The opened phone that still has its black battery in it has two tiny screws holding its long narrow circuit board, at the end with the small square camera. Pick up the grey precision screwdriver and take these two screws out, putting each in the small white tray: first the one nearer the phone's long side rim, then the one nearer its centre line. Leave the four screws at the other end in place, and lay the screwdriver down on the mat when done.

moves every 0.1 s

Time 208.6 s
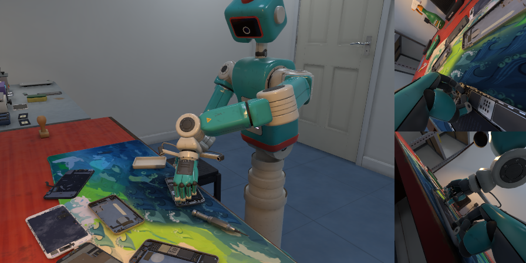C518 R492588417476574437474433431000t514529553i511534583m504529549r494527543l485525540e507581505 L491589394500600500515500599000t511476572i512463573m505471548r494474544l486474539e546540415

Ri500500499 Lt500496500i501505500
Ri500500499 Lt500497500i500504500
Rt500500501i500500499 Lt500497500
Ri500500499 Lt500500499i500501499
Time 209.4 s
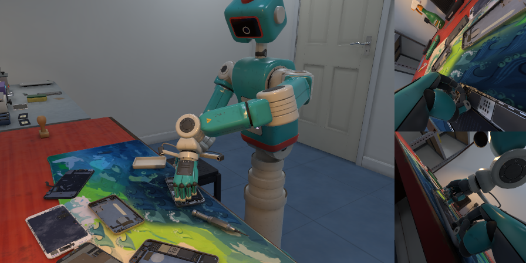C518 R492588417476574437474433431000t514529554i511534583m504529549r494527543l485525540e507581505 L491590394500600500515500599000t511474572i513466573m505471547r494474542l486474538e546540415

Lm500500498r500500498l500500498
Rt500500499 Li500505497
hold
Lm500500498r500500498l500499499
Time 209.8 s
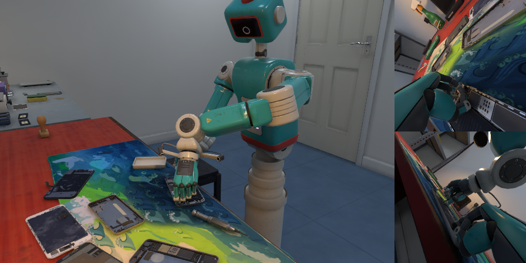C518 R492588417476574437474433431000t514529553i511534583m504529549r494527543l485525540e507581505 L491590394500600500515500599000t511474572i513466573m505471545r494474540l486474536e546540415

hold
L501498501
L501497501
Ri500500499 L500495502
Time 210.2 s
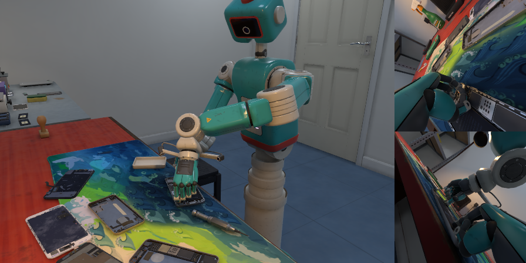C518 R492588417476574437474433431000t514529553i511534583m504529549r494527543l485525540e507582505 L491589394500600500515500599000t511474572i513466573m505471543r494474539l486473535e546540415

L500492502
L501490502
Ri500500499 L501490501
Ri500500499 L501491501
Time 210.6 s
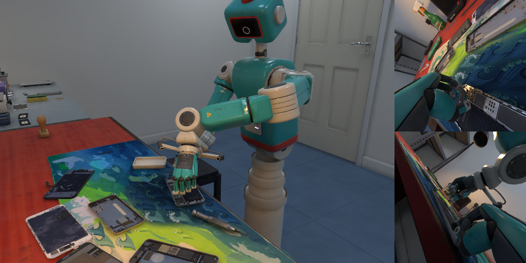C518 R492588417476574437474433431000t514529553i511534583m504529549r494527543l485525540e507582505 L490585394500600500515500599000t511474572i513466573m505471543r494474539l486473535e546538415

Ri500500499
Ri500500499
Ri500500499
Ri500500499
Ri500500499
Ri500500499
Ri500501499
hold
R500499502
R498487509500501500500i500500499
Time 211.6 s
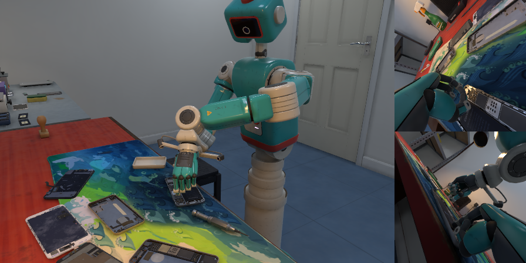C518 R492587418476574437474433431000t514529553i511534583m504529549r494527543l485525540e507582505 L491585394500600500515500599000t511474572i513466573m505471543r494474539l486473535e546538415

R495472518500502500500i500500499
R490468529500506500500i500501500 Lt502494497m500499499r500499499l500499499
R484474538500509500500i500501500 L501498502
R481479543500510500500i500499500 L499493506500506500500
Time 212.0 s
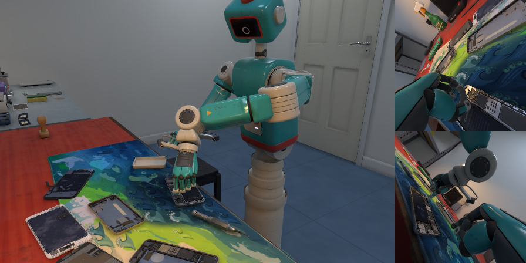C518 R486576430470574440467433434000t514529553i511531582m504529549r494527543l485525540e502581513 L490584395500600500516500599000t512474572i513466573m505470542r494473538l486472534e546538414

R479481545500511500500 L496486511500513500500
R479482545500511500500e489497529 L491487518500516500500
R479483544500511500500i500501500e489494529 L487492525500517500500
R477486544500511500500e491493531 L484496531500518500500
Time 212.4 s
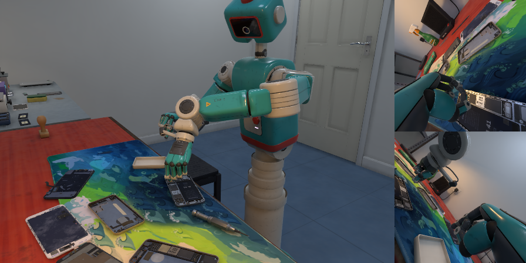C518 R477569449461574445457433439000t514529553i512530582m504529549r494527543l485525540e498581525 L486580403500600500539500592000t512474572i513466573m505470542r494473538l486472534e547536414

R476490545500510500500e493493534 L484498534500518500500
R475493545500510500500i499500500e495491537 L483499534500517501500
R475494545500510501500i500502501 L483499534500517501500
R475494545500509501500i500501500 L483499534500517500500
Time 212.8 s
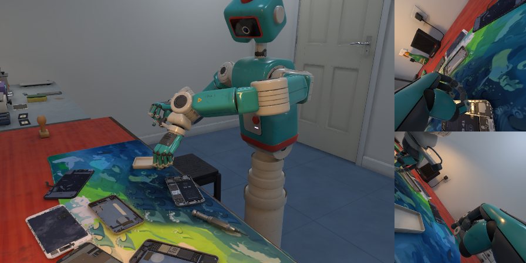C518 R466566468454574451449433446000t514529553i511531582m504529549r494527543l485525540e496577541 L478580417500600500561500579000t512474572i513466573m505470542r494473538l486472534e542535417

R475494544500509500500i500501500 L483499534500518500500
R475494544500510500500 L483499533500518500500
R475494544500510500500 L484499533500517500500e485499513
R475494544500510500500i500499500 L484501532500516500500e483501515
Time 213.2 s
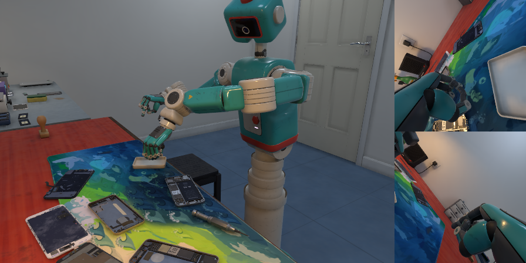C518 R454563487448574458442433454000t514529553i512531582m504529549r494527543l485525540e498569557 L470580431500600499579500562000t512474572i513466573m505470542r494473538l486472534e536535422

R476495543500510500500 L484504532500514500500e482505517
R484496530i500499500 L484511531501509500500e480508521
Ri500501500 L484517529
R500499502 L490517519
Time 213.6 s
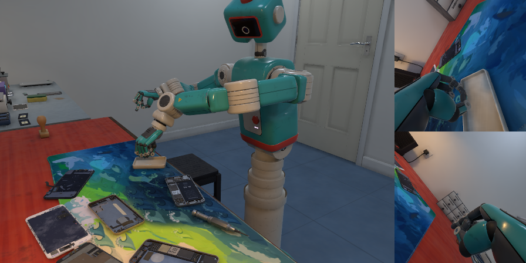C518 R448562497445574461439433458000t514529553i512531582m504529549r494527543l485525540e501562565 L463585443500600500585500553000t512474572i513466573m505470542r494473538l486472534e528538430

L497513508
Ri499500500 L501508501
Ri500499500 L502506499
Ri500501500 L502503500
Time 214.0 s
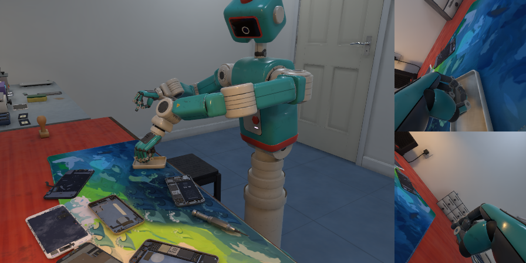C518 R448562497445574462439433458000t514529553i512530582m504529549r494527543l485525540e501562565 L462589444500600500585500553000t512474572i513466573m505470542r494473538l486472534e527541432

L502501500
L502500500
Ri499500500
Ri500499500
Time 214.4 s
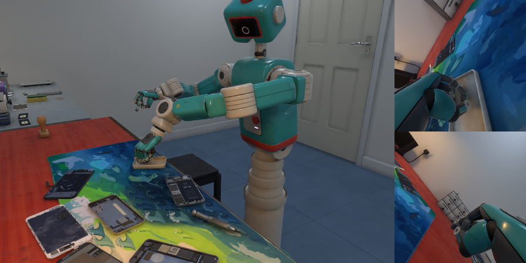C518 R448562497445574462439433458000t514529553i512530582m504529549r494527543l485525540e501562565 L462589444500600500585500553000t512474572i513466573m505470542r494473538l486472534e527541432

Ri500501500
hold
Ri500502501
hold
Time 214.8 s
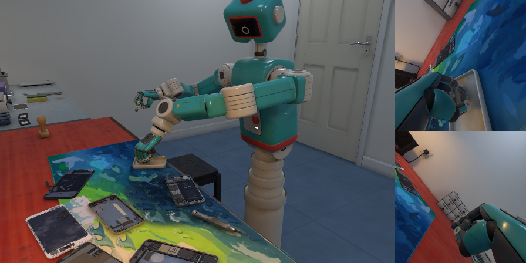C518 R448562497445574462439433458000t514529553i512531582m504529549r494527543l485525540e501562565 L462589444500600500585500553000t512474572i513466573m505470542r494473538l486472534e527541432

hold
hold
hold
R503499500 L503500499
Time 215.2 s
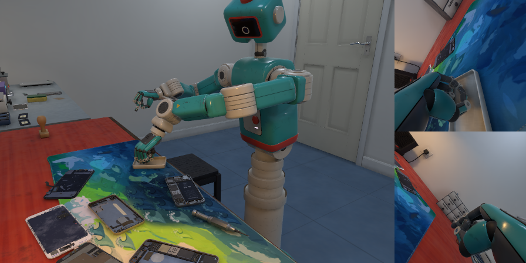C518 R448562497445574462439433458000t514529553i512532582m504529549r494527543l485525540e501562565 L462589444500600500585500553000t512474572i513466573m505470542r494473538l486472534e527541432

hold
R502500500 L502499499
hold
hold
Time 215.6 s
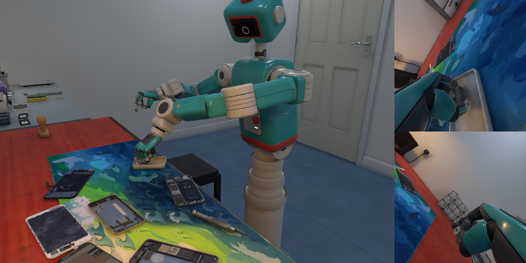C518 R448563496445574462439433458000t514529553i512532582m504529549r494527543l485525540e501562565 L463589444500600500585500553000t512474572i513466573m505470542r494473538l486472534e527541432

L502500500
Lt501496498i500504498r500499500
Lt500499499i500501499r500499500
Lt500501500i500499500r500501500
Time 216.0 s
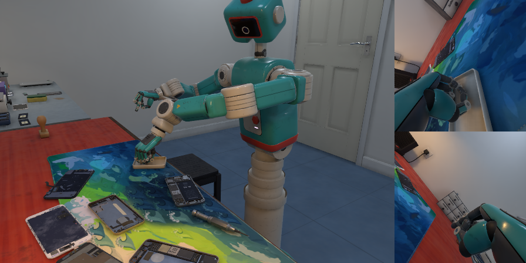C518 R448563496445574462439433458000t514529553i512532582m504529549r494527543l485525540e501562565 L463589444500600500585500553000t512474572i513466573m505470542r494472538l486472534e527541432

Lt500506500i500493500m500500501r500501501l500500501
Lt500507501i499491501m500501503r500500501l500501502
Lt500505500i499492500m500500504r500499503
Lt500503500i499495500m500500504r500500504l500501503
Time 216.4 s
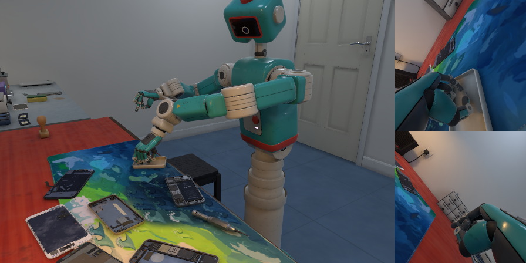C518 R448562496445574462439433458000t514529553i512532582m504529549r494527543l485525540e501562565 L463589444500600500585500553005t512480572i512458573m505471545r494473540l486473536e527541432

Li499497500m499500504
Li499499500r500501503l500501502
L502496500l500501502
L502490500i499500501
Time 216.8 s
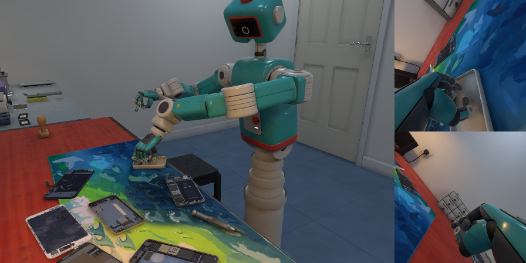C518 R448563496445574462439433458000t514529553i512532582m504529549r494527543l485525540e501562565 L463588444500600500585500553007t512481572i511457573m504471549r494474543l486474539e527541432

L502480499
L502474500i500501500
L502482500
L502492500
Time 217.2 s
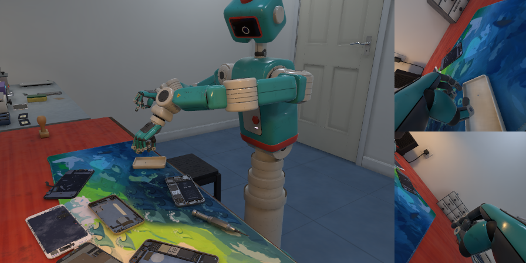C518 R448562497445574462439433458000t514529553i512532582m504529549r494527543l485525540e501562565 L463581444500600500585500553007t512481572i511457573m504471549r494474544l486475539e527537431

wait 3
L502500500t500500501i500499501
Lt500505505i499494506
Lt499514510i498484510
Lt499522509i499478508
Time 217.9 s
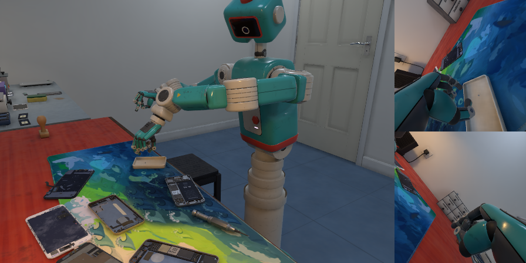C518 R448563496445574462439433458000t514529553i512532582m504529549r494527543l485525540e501562565 L463581444500600500585500553015t512486577i510450579m504471549r494474544l486475539e527537431

Lt499522504i500481503
Lt499515500i501489499
hold
hold
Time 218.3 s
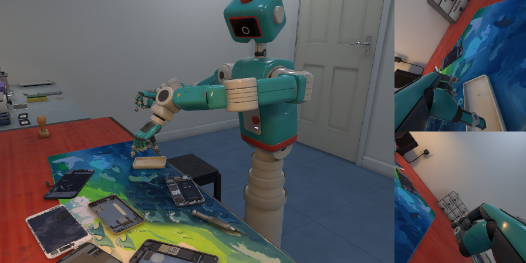C518 R448563496445574462439433458000t514529553i512532582m504529549r494527543l485525540e501562565 L463581444500600500585500553047t510508581i510431582m504471549r494474544l486475539e527537431

hold
L512490483t500494501i500505501
L522481466499500500500t500487501i500511501
L528482457497498498500i500512501e526487474
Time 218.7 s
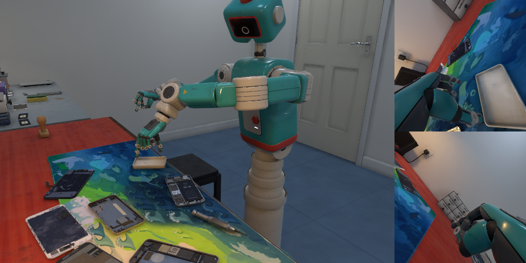C518 R448562496445574462439433458000t514529553i512532582m504529549r494527543l485525540e501562565 L468576434500600499585500553035t510500582i510439583m504471549r494474544l486475540e532535425

L529489456495495495500t500494501i500505501l501500499e524488480
R501499501500501500500 L529495456493492494500t500499500i500502500l501500500
L529499456492491493500t500492500i500507500
L530500455492491493500t500499500i500501500
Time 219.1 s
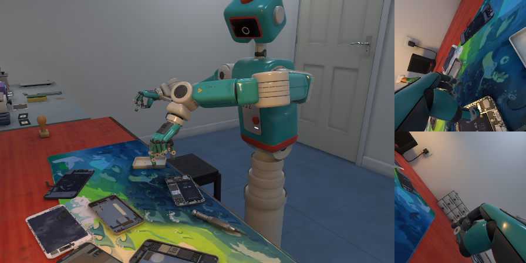C518 R448562496445574462439433458000t514529553i512532582m504529549r494527543l485525540e500562565 L480574415510599490578499562025t510493583i510445583m504471549r494474544l486475539e542531417

L530500455492490493500t500494500i500506500m500500498r500500498l500500499
L530500456492490492500t500499499i500502499m501500500r499500500l499500500
L530499456491491492500t500500499i500505499e514499493
L530500455491491492500t500497499m500500501r500500501l500500501e513499494
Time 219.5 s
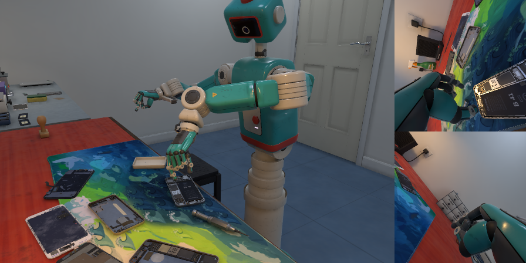C518 R448562496445574462439433458000t514529553i512532582m504529549r494527543l485525540e501562565 L493574396523595480569498572022t510492582i510449583m504471548r493474543l485475539e550531413

R502500501 L529501455492491493500i500506500l501500500e511501495
L528505458493492494500t501491499i501510498m500500498r500500498l501499499e509504496
L526510461494494495500t500497500i500502500m500500501r500499500l500499500
L521517468496496497500t500500501i500496500m500500501
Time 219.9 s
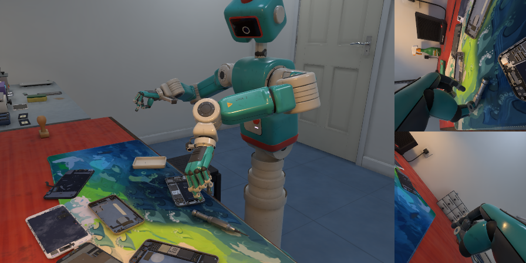C518 R449562496445574462439433458000t514529553i512532582m504529549r494527543l485525540e501562565 L503577380532591475562500579012t511485581i511457582m504471548r493474543l486474539e556532411

L515521477t499503501i499493501r500500501l500500501
L509515488
hold
hold
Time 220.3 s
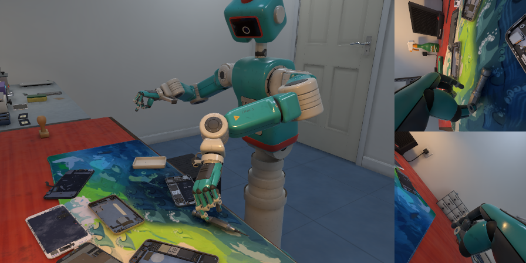C518 R449562496445574462439433458000t514529553i512532582m504529549r494527543l485525540e501562565 L507583374533591474560500580018t510488582i510450583m504471549r494473544l486474540e557536410

hold
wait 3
L500499502
hold
hold
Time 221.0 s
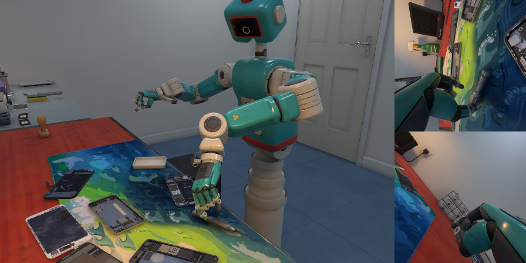C518 R449562496445574462439433458000t514529553i512532582m504529549r494527543l485525540e501562565 L506583374533591474560500580018t510488582i510450583m504471549r494473544l486474540e557536410

hold
L502505501
L502509501
L502509501500500499500
